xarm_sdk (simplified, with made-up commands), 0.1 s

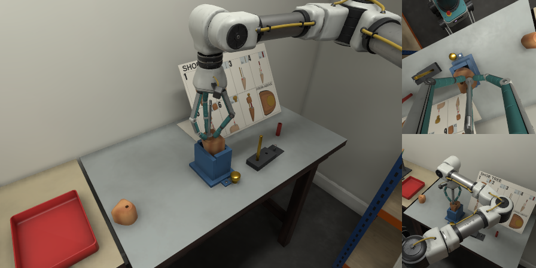R 537 -94 155, 0 -1 -100, 86 51 -1, 22, tips 0 -17 198, 16 8 199, -15 10 199. Base. Camera 112 298 577, 61 -52 -59, -65 -76 -1
arm.set_servo_cartesian([537.4, -94.5, 154.6, -179.6, 0.4, 120.6])
arm.set_gripper_position(108)
arm.move_thumb(0.0, -16.7, 198.4)
arm.move_index(15.9, 8.4, 199.1)
arm.move_middle(-14.7, 9.9, 199.0)
base.move(0.0, 0.0, 0.0)

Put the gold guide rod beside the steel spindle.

arm.set_servo_cartesian([537.3, -93.8, 199.4, -179.6, 0.4, 120.6])
arm.set_gripper_position(107)
arm.move_thumb(0.0, -16.8, 198.4)
arm.move_index(15.2, 8.0, 198.6)
arm.move_middle(-15.3, 10.4, 199.0)
